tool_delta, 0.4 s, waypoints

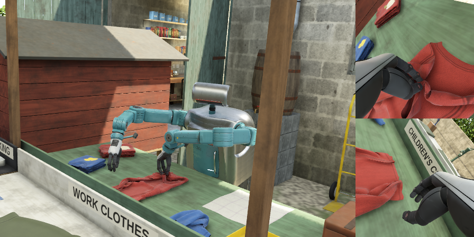R -274 626 1712, 0 100 1, -18 1 -98, 35, tips 15 22 124, 22 72 125, 4 72 125. L -20 675 1797, 18 97 -17, 69 -25 -68, 0, tips 17 -44 122, 25 -55 125, 5 -53 123. Base. Camera 718, 1 20 98, 100 -6 0

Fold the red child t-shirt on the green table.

R498504501500500501501t500500500i500500500m500500500 L499499503499500500500t501482491i495516493m500504498 B500500500
